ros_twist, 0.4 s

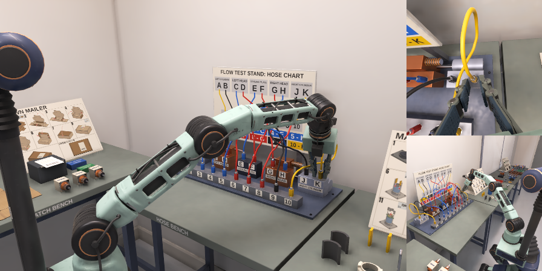R 722 -275 104, 45 14 -88, 24 -97 -3, 23. Base. Camera -340 -709 572, 71 64 -29, 66 -75 -4

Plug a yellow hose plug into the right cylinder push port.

twist: {linear: {x: -0.042, y: -0.013, z: 0.069}, angular: {x: 0.00, y: 0.00, z: 0.00}}
gripper: {position: 0.023}
cmd_vel: {linear: {x: 0.000, y: 0.000}, angular: {z: 0.000}}
